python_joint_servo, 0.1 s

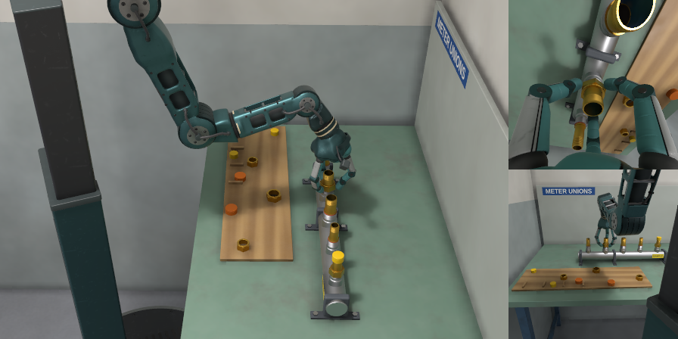R joints 12 13 94 -16 -70 -156, 498 -122 932, -1 0 -100, -81 59 0, 39, tips 0 -29 152, 24 14 152, -24 14 152. Torso joints 811. Base. Camera -158 -1288 1960, 29 75 -60, 93 -36 0
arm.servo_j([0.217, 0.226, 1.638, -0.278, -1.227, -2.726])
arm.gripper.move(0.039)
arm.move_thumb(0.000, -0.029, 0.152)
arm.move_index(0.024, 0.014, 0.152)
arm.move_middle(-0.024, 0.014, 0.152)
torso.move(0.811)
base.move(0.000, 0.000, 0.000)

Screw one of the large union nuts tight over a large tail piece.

arm.servo_j([0.221, 0.223, 1.640, -0.265, -1.216, -2.745])
arm.gripper.move(0.019)
arm.move_thumb(0.000, -0.019, 0.149)
arm.move_index(0.012, 0.007, 0.148)
arm.move_middle(-0.013, 0.007, 0.148)
